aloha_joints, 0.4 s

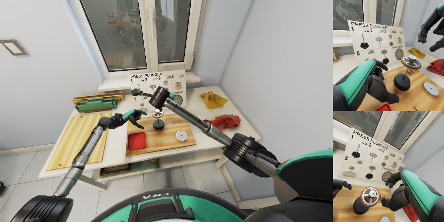R joints 35 17 -49 105 -5 -94 70, 517 -55 1011, 18 2 -98, 91 -38 16, 36, tips 15 21 124, 23 72 125, 6 72 125, -10 40 66, -21 39 60. L joints 17 17 -18 77 74 -47 -10, 522 63 890, -8 -73 -68, -97 22 -12, 56, tips 15 2 125, 15 -95 125, 6 -44 74, -10 -40 66, -21 -39 59. Torso joints 380. Base. Head -9 47. Camera 87 -11 1437, 66 -10 -74, -15 -99 0
[0.296, 0.304, -0.316, 1.339, 1.296, -0.821, -0.172, 0.58, 0.015, 0.002, 0.125, 0.015, -0.095, 0.125, 0.006, -0.044, 0.074, -0.010, -0.040, 0.066, -0.021, -0.039, 0.059, 0.619, 0.291, -0.853, 1.825, -0.094, -1.648, 1.216, 0.38, 0.015, 0.021, 0.124, 0.023, 0.072, 0.125, 0.006, 0.072, 0.125, -0.010, 0.040, 0.066, -0.021, 0.039, 0.060, 0.380, 0.000, 0.000, 0.000, -0.151, 0.815]

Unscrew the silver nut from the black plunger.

[0.469, 0.215, -0.424, 1.050, 1.341, -0.825, -0.169, 0.60, 0.015, 0.003, 0.124, 0.015, -0.096, 0.125, 0.006, -0.044, 0.074, -0.010, -0.040, 0.066, -0.021, -0.039, 0.059, 0.712, 0.088, -0.830, 1.560, -0.096, -1.812, 1.291, 0.39, 0.015, 0.021, 0.124, 0.023, 0.074, 0.125, 0.006, 0.072, 0.125, -0.010, 0.040, 0.066, -0.021, 0.039, 0.059, 0.380, 0.000, 0.000, 0.000, -0.151, 0.814]
